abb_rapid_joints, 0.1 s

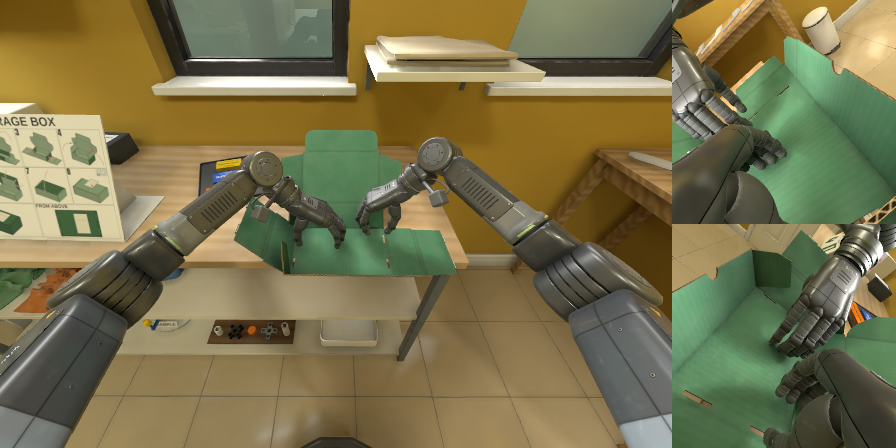R joints 81 26 -60 65 95 -80 -54, 598 -103 833, 0 -1 -100, 6 100 -1, 34, tips 15 22 124, 21 71 126, 4 72 126, -12 72 122, -27 74 109. L joints 77 21 -59 70 92 -79 -52, 570 45 817, 1 -1 -100, 3 100 -1, 79, tips 15 0 124, 21 -94 125, 4 -95 125, -12 -95 122, -28 -95 107. Torso joints 190. Base. Head 0 35. Camera 157 1 1277, 72 0 -69, 0 -100 0
T_ROB_R: MoveAbsJ [80.5,25.9,-60.1,65.0,94.9,-79.8,-54.1], vmax, fine, tool0;
T_ROB_R: g_MoveTo 34.2;
T_ROB_R: Set_thumb [14.8,22.1,124.2];
T_ROB_R: Set_index [21.1,71.0,125.5];
T_ROB_R: Set_middle [4.4,71.7,125.8];
T_ROB_R: Set_ring [-12.4,71.6,121.6];
T_ROB_R: Set_little [-27.3,73.6,109.0];
T_ROB_L: MoveAbsJ [76.9,21.5,-59.2,69.9,91.8,-78.7,-52.0], vmax, fine, tool0;
T_ROB_L: g_MoveTo 78.8;
T_ROB_L: Set_thumb [15.3,-0.5,124.4];
T_ROB_L: Set_index [21.0,-93.9,125.4];
T_ROB_L: Set_middle [3.9,-94.7,125.0];
T_ROB_L: Set_ring [-12.3,-94.7,121.8];
T_ROB_L: Set_little [-28.2,-95.4,106.8];
Set_torso [189.7];
Set_base [0.0,0.0,0.0];
Set_head [0.1,35.1];

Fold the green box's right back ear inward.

T_ROB_R: MoveAbsJ [80.8,26.0,-59.9,65.1,95.0,-79.9,-54.0], vmax, fine, tool0;
T_ROB_R: Set_thumb [14.9,22.3,124.2];
T_ROB_R: Set_index [21.1,71.0,125.6];
T_ROB_R: Set_middle [4.0,71.4,125.3];
T_ROB_R: Set_ring [-12.4,71.7,121.7];
T_ROB_R: Set_little [-27.5,74.1,109.1];
T_ROB_L: MoveAbsJ [76.4,21.3,-59.6,69.4,91.5,-78.5,-52.1], vmax, fine, tool0;
T_ROB_L: g_MoveTo 79.4;
T_ROB_L: Set_thumb [16.3,-2.5,125.3];
T_ROB_L: Set_index [21.0,-94.3,125.4];
T_ROB_L: Set_middle [2.9,-100.6,125.6];
T_ROB_L: Set_ring [-12.6,-94.4,121.7];
T_ROB_L: Set_little [-28.7,-95.7,106.7];
